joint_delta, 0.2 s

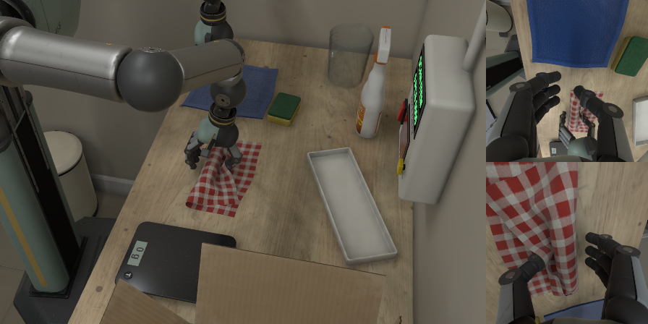R joints 99 25 -119 103 -64 13 -3, 450 -112 25, -19 4 -98, -96 18 20, 57, tips 0 -38 145, 23 37 146, 0 37 146, -23 37 146. L joints 114 25 -113 118 -69 13 -9, 444 94 142, 0 0 -100, 98 -18 0, 21, tips 0 20 145, 23 -18 147, 0 -18 146, -23 -18 146. Torso joints 806. Base. Camera 585 -1013 966, -5 69 -72, 100 7 0

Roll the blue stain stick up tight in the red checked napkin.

R501500500497499503497503t500497501i500500500m500500500r500500500 L500500500499500500500501t500500500i500500500m500500500 B500500500
